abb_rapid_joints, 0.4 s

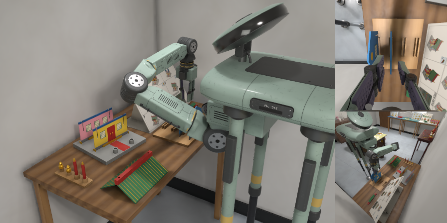R joints -25 113 66 115 59 100 -11, 518 -243 205, 0 0 -100, 100 5 0, 28. Torso joints 578. Base. Camera -272 1043 893, 51 -73 -45, -82 -57 -1
MoveAbsJ [-25.3,113.2,66.1,115.1,58.7,99.8,-10.6], vmax, fine, tool0;
g_MoveTo 28.0;
Set_torso [577.6];
Set_base [0.0,0.0,0.0];

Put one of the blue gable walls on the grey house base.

MoveAbsJ [-25.5,110.0,71.3,120.1,63.2,95.3,-12.1], vmax, fine, tool0;
g_MoveTo 16.0;
Set_base [-0.1,0.0,0.0];
